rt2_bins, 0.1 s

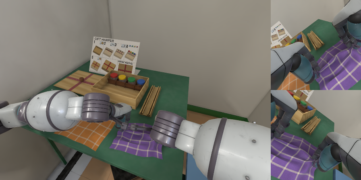R 670 -197 854, 0 0 -100, 100 -3 0, 1, tips 20 46 153, 28 65 155, 6 68 154. L 674 -31 864, 2 0 -100, -99 14 -2, 0, tips 21 -41 152, 29 -59 154, 6 -55 151. Base. Camera 312 -190 1376, 77 22 -60, 29 -96 1

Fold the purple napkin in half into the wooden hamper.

0 129 128 128 128 128 128 160 128 125 128 129 131 128 128 128 128 129 127 130 128 128 128 255 128 128 128 128 128 128 128 128 128 128 128 128
